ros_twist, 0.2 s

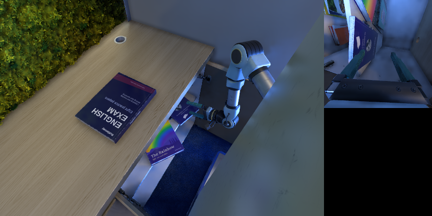R 641 -283 96, 96 -2 -27, 27 -2 96, 80. Camera 415 301 1028, 33 -45 -83, -84 -53 -5

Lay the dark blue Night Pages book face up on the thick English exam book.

twist: {linear: {x: -0.126, y: 0.032, z: -0.129}, angular: {x: 0.04, y: -0.12, z: -0.15}}
gripper: {position: 0.080}
